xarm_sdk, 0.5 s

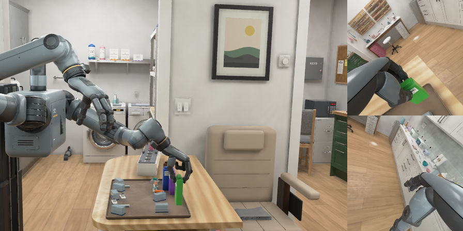R 349 -453 1260, 0 1 -100, 83 -56 0, 96, tips 17 -13 122, 29 106 123, 6 107 125, -18 107 121. L 619 -139 1000, 3 0 -100, -100 -6 -3, 18, tips 17 -29 123, 25 -64 125, 6 -64 124, -13 -41 63. Base. Camera 520 -1507 1424, 5 99 -13, 100 -5 3
right.set_servo_cartesian([349.3, -453.5, 1260.1, -179.8, -0.4, 56.3])
right.set_gripper_position(850)
right.move_thumb(16.9, -12.7, 121.9)
right.move_index(29.1, 106.0, 123.5)
right.move_middle(5.6, 107.0, 124.6)
right.move_ring(-18.0, 106.8, 121.1)
left.set_servo_cartesian([619.3, -139.3, 1000.5, -178.1, -0.3, -86.5])
left.set_gripper_position(162)
left.move_thumb(16.6, -29.5, 123.3)
left.move_index(25.1, -64.3, 124.5)
left.move_middle(5.6, -64.2, 124.3)
left.move_ring(-13.2, -40.5, 63.2)
base.move(0.0, 0.0, 0.0)

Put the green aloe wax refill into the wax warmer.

right.set_servo_cartesian([348.8, -453.1, 1260.4, -179.8, -0.4, 56.3])
right.move_thumb(16.8, -12.7, 121.9)
left.set_servo_cartesian([604.4, -61.5, 1095.9, -177.9, -0.4, -87.1])
left.set_gripper_position(29)
left.move_thumb(19.8, -53.9, 114.7)
left.move_index(24.1, -50.6, 120.6)
left.move_middle(5.6, -51.5, 119.3)
left.move_ring(-13.2, -40.6, 59.0)
base.move(-0.2, 0.0, 0.0)
